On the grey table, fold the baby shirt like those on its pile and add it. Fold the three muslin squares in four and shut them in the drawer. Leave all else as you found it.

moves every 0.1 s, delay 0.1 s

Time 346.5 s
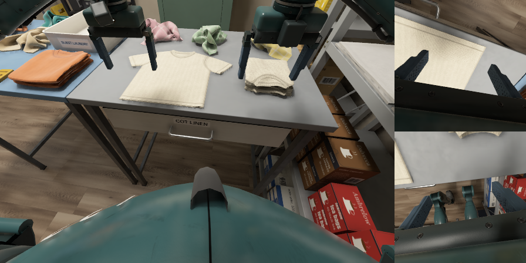C551 R541556335500600500600500494110e598533299 L456559351501600500400501504110e403530304 E503551

hold
R500498500 L500498500
R500494500e500494500 L500494500e500494500
R500489500e500488500 L500489500e500488500
R500484500e500483500 L500484500e500483500
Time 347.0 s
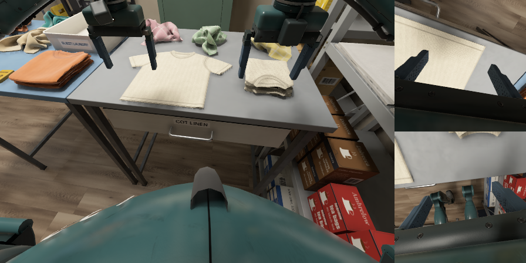C551 R541556335500600500600500494110e598534299 L456558351500600500400500504110e403530304 E503551

R500479500e500480500 L500479500e500481500
R500474500e499477501 L500474500e501477500
R500475500e499477500 L500475500e501477500
R500480500e499481500 L500480500e500481500
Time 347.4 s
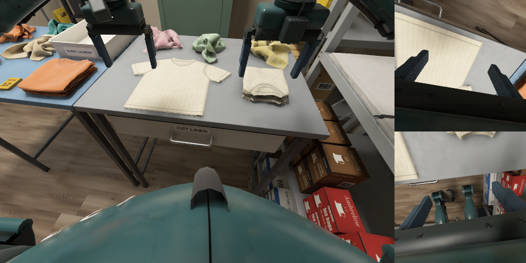C551 R541553335500600500600500494110e598533300 L456556351500600500400500504110e403529305 E503551

R500482500e500482500 L500482500e500482500
R500482500e500482500 L500482500e500482500
R500484500e500483500 L500484500e500483500
R500484500e500483500 L500484500e500483500
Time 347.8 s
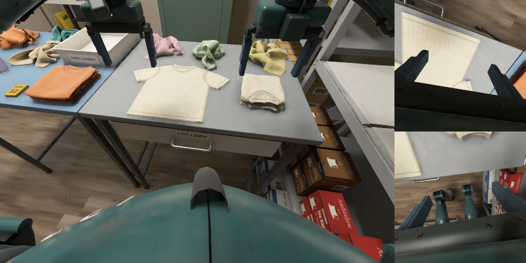C551 R541554335500600500600500495110e598533299 L456557351500600500400500504110e403529305 E503551

R500483500e500483500 L500483500e500483500
R500483500e500483500 L500483500e500484500
R500483500e500483500 L500483500e500484500
R500484500e500484500 L500484500e500484500
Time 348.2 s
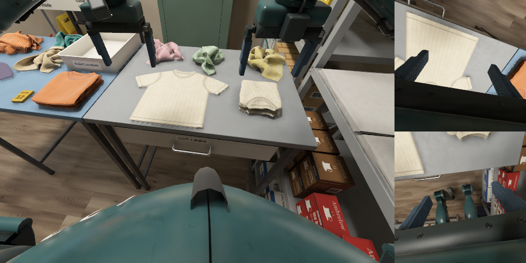C551 R541553335500600500600500494110e598532299 L456556351501600500400501504110e403528305 E503551

R500485500e500485500 L500485500e500484500
R500485500e500485500 L500485500e500484500
R500485500e500485500 L500485500e500485500
R500486500e500486500 L500486500e499486500
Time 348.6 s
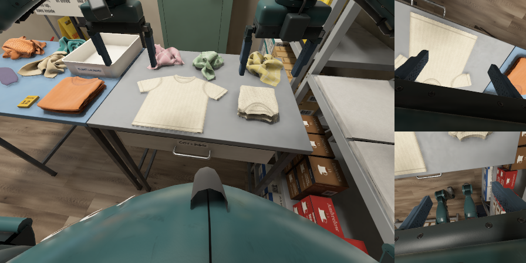C551 R541554335500600500600500494110e598532299 L456557351501600500400501504110e403529305 E503551

R500483500e500482500 L500483500e500482500
R500483500e500482500 L500483500e500482500
R500482500e500482500 L500482500e500483500
R500482500e500482500 L500482500e500482500
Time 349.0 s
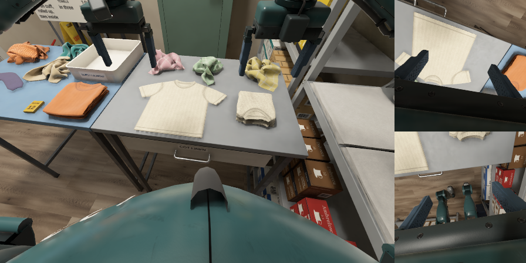C551 R541554335500600500600500494110e598533299 L456557351501600500400501504110e403530305 E503551

R500482500e500482500 L500482500e500482500
R500483500e500483500 L500483500e500483500
R500486500e500485500 L500486500e499485500
R500490500e501488500 L500490500e499487500
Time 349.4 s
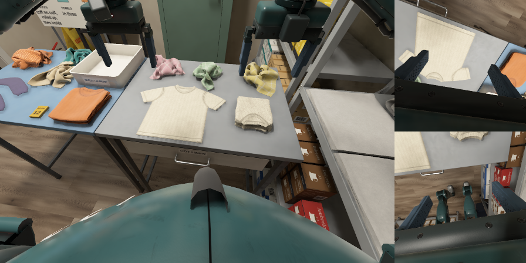C551 R541554335500600500600500494110e598532299 L456557351501600500400501504110e403529305 E503551

Re502494499
hold
hold
hold
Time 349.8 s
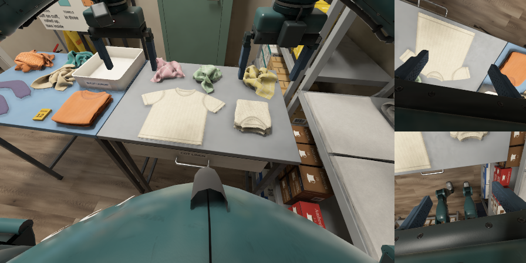C551 R541556335500600500600500494110e599533299 L456559351500600500400500504110e403530304 E503551

hold
hold
B506503499
B517509496
B529516493
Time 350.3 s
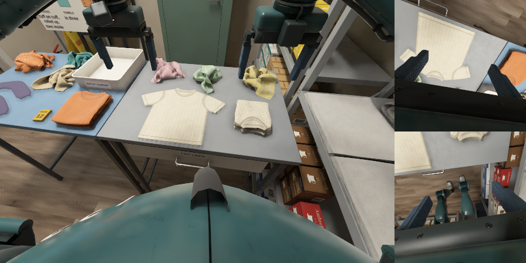C551 R541555335500600501600500495110e599533299 L456558351500600501400500504110e403530303 E503551

B539522490
B547527488
B552529487
B555530487
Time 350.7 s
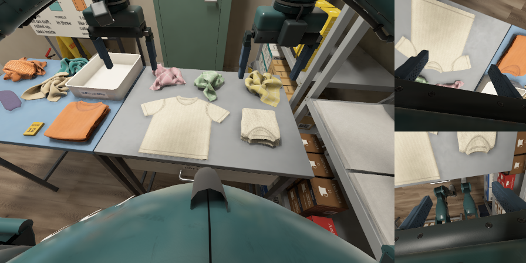C551 R541556335500600500600500494110e600533297 L456559351500600500400500504110e404530301 E503551

B555530487
B552529487
B546526489
B538521491
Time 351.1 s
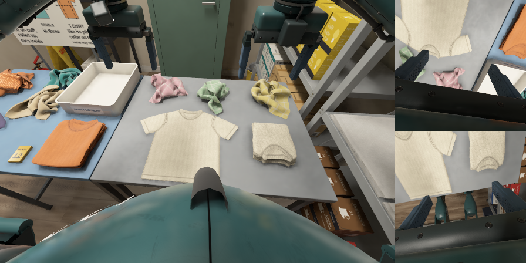C551 R541556335500600500600500494110e600533297 L456559351501600500400501504110e404530302 E503551

B528515493
B516509496
hold
hold
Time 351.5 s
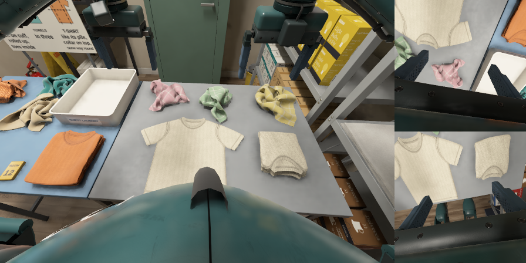C551 R541556335500600500600500494110e599533299 L456559351501600500400501504110e403530304 E503551

hold
hold
hold
hold
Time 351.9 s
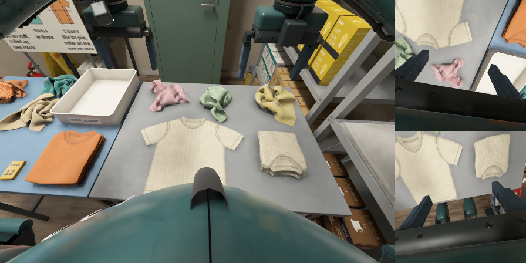C551 R541556335500600500600500494110e599533299 L456559351501600500400501504110e403530304 E503551

hold
hold
R491508495500500500493e500495500 L499507501500500500495e498497498
R481516489500500500487e499490499 L498513501500500500489e494496496
R474520485e496488501 L496517501e493497495
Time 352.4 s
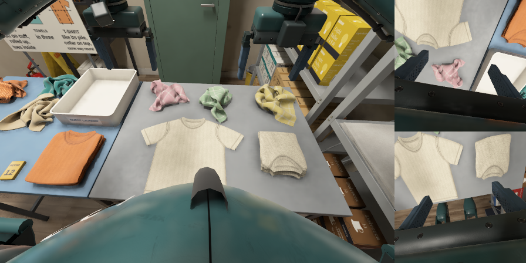C551 R537559333500600500600500495099e598531299 L456561351500600500400500504100e402529304 E503551

R471523483500500500491e493487503 L496520501500500500494e494497495
R467527481e488487505 L496522501
R465528479500500500493e485495508 L496523501500500500494
R463530478e479505512 L495526502
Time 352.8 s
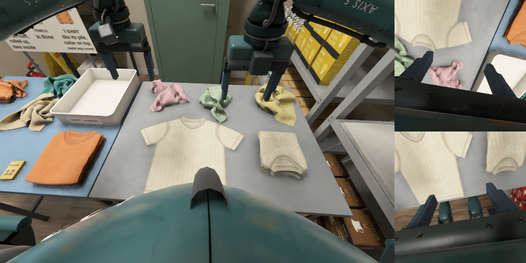C551 R525569326500600501600500495086e593527302 L454569352500600500400500504090e399530302 E503551

R462532478499499501494e476511513 L495528502500500500495
R460532477e470513514 L496529502
R460532477500500500493 L495530501500500500494
R461532478 L494530502
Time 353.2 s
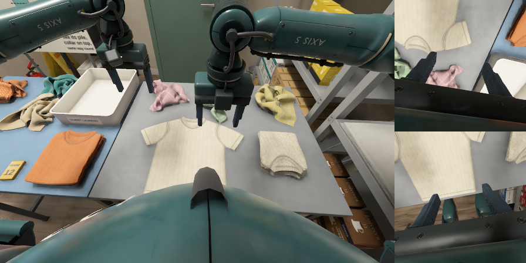C551 R506584315500600500600500495070e580532307 L452583352500600500400500504077e397535301 E503551

R461533479500500500494 L494531502500500500495
R463531482 L495531502
R466530484500500501494 L495531502500500500495
R469528486 L495531502
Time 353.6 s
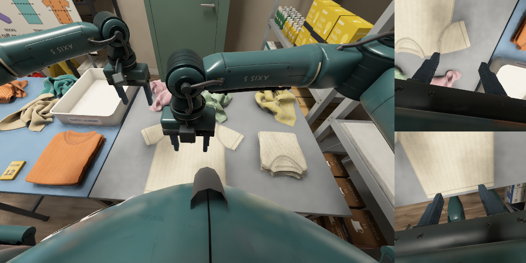C551 R490598307501600500600499495058e565539311 L449597353500600500400500504067e396541301 E503551

R471526487500499501495 L495531502500500500494
R473525489 L495530502
R473526490500500500496 L495529502500500500495
R474527491 L495527502
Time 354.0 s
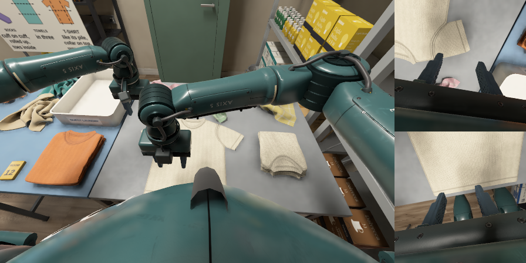C551 R478609302500600500600500496049e552545311 L447610354500600500400500504056e396546300 E503551

R474526491500500500496 L495526501500501500495
R475525492 L496525501
R477524492500500501495 L497523502501500499494
R478522493 L496521502
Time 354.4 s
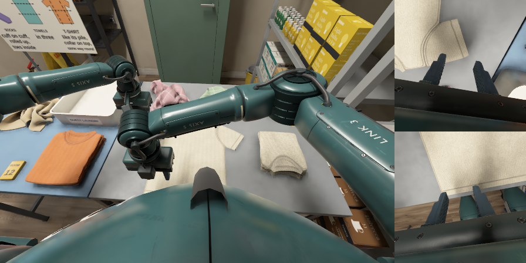C551 R469619299501600500600499496041e540552308 L446619355500600500400500505047e397551300 E503551

R481520494501500500496 L496519501500500500495
R484517495 L498516501
R487513496500500501500 L498513501
R493507497 L499507500
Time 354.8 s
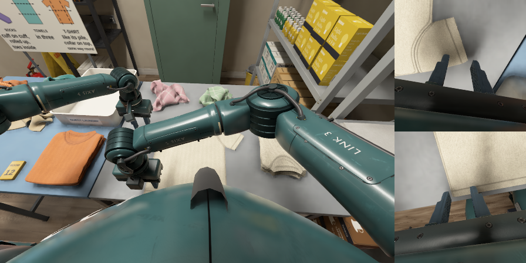C551 R461627296501600500600499496036e533556305 L444627355500600500400500505040e398554300 E503551

hold
hold
hold
R500503501 L500503500
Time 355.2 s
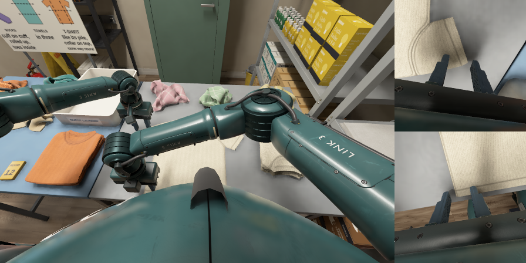C551 R460628296500600500600500496036e532557305 L444628355500600500400500505040e398554300 E503551

R500506500 L500506500
R501508500 L501509500
R501509500 L501510500
R502510500 L501510500
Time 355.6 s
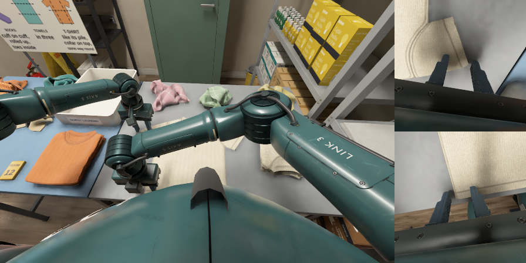C551 R460632296500600500600500496036e532558304 L444632355500600500400500505040e398556300 E503551

R501510500 L501509500
R501508500 L501508500
R501506500 L501507500
R501506500 L500507499
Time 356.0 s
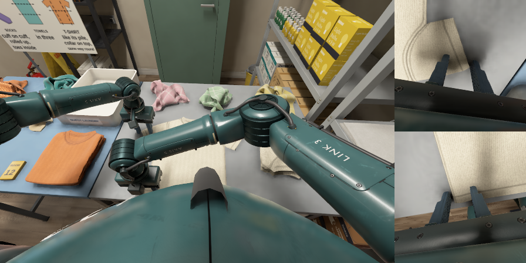C551 R460634296500600500600500496036e532560304 L445634356500600500400500505040e399557300 E503551

L500507499
hold
hold
R501504500500500500503 L500505499499500501497
R501503500500500500494 L500503499499500501492
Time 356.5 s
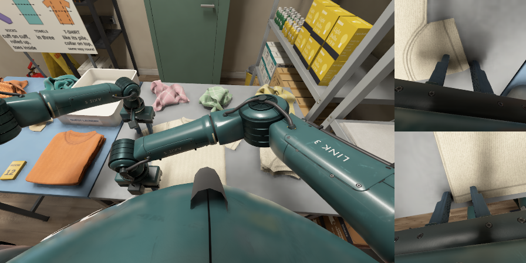C551 R460634296500600500600500496036e532560304 L445634356501600500400501505037e399557300 E503551

hold
R500502500 L498503499
R499502500499500501497
hold
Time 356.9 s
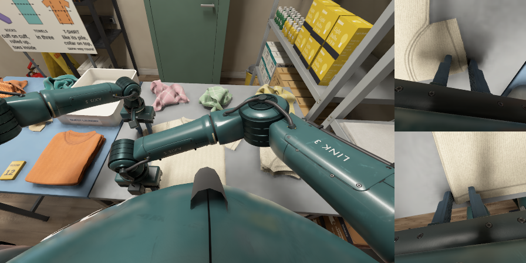C551 R461634296501600500600499496027e532559304 L445634356501600500400501505032e399557300 E503551

hold
R500503500500500501497 L498503499500500501496
hold
hold
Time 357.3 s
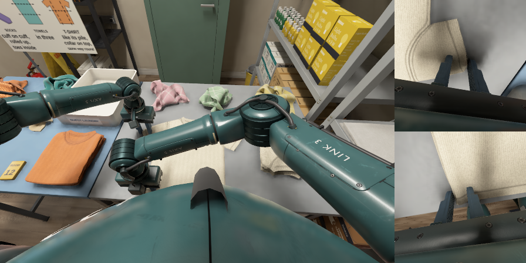C551 R461634296500600500600500496024e532560304 L445634356500600501400500505028e399557300 E503551

R499503500500500500500
R499503500500500500496 L498503499499500500495
hold
hold
L498503500500500501500
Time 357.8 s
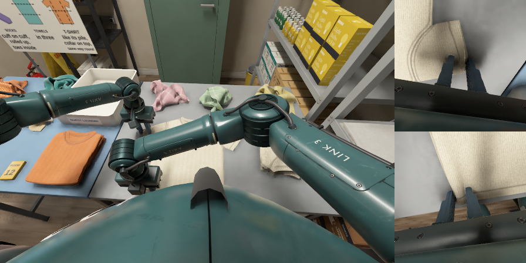C551 R461634296500600500600500496021e532560304 L445634356501600500400501505023e399557300 E503551

R500503500500500500496 L498503500500500501495
hold
hold
hold
R500503500500500501495 L499503499500500501495
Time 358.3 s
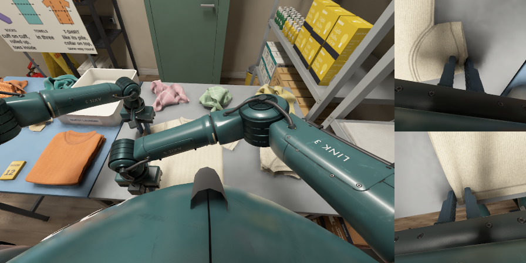C551 R461634296501600500600499496017e532560304 L445634356500600500400500505019e399557300 E503551

hold
hold
hold
R499503500500500500497 L498503499499500500496
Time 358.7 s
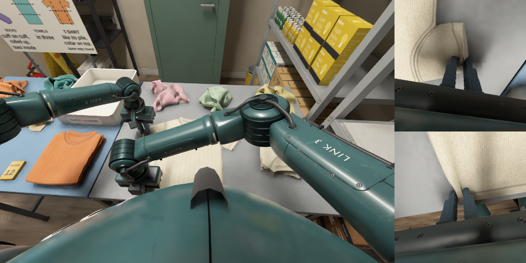C551 R461634296500600500600500496012e532560304 L445634356500600501400500505014e399557300 E503551

R499503500500500500497
hold
R500503500
R500503500499500500497 L499503500500499501497
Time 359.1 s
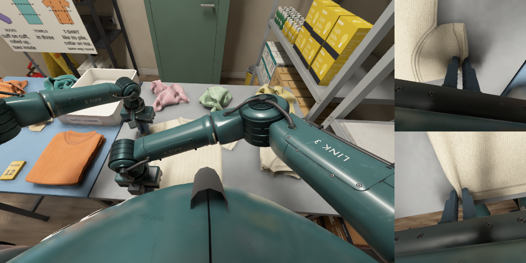C551 R461634296500600500600500496005e532559304 L445634356500600500400500505006e399557300 E503551

hold
R500503500500500500503 L499503499499500500503
hold
R500503500500500501495 L499503499500500500495
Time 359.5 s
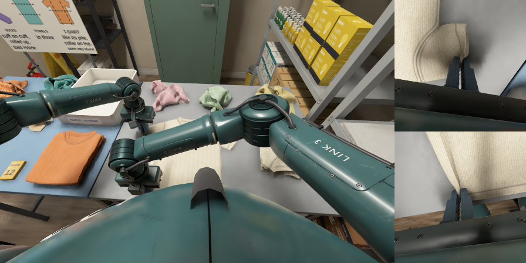C551 R461634296501600500600499496005e532560304 L445634356500600500400500504006e399557300 E503551

hold
R500503500500500500500
hold
hold
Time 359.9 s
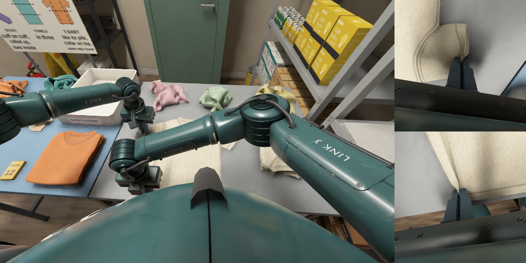C551 R461634296500600500600500496003e532560304 L445634356500600501400500504003e399557300 E503551

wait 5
R498500500500500501500 L500495500
R497496500500500503500 L501486500
R496492500500500504500 L503477500
R496489500500500505500 L505472499
